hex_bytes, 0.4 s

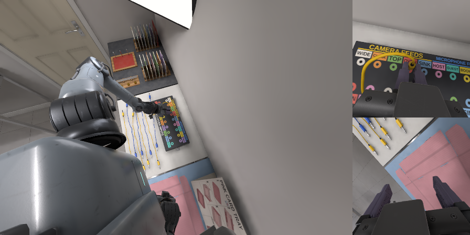R -85 766 -159, -27 96 5, 95 28 -17, 94. L -54 873 405, 64 74 22, 32 1 -95, 14. Head 64 68. Camera 993, 0 93 37, 100 0 0

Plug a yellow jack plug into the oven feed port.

80080080080080080000078C801883800800800FFF800800
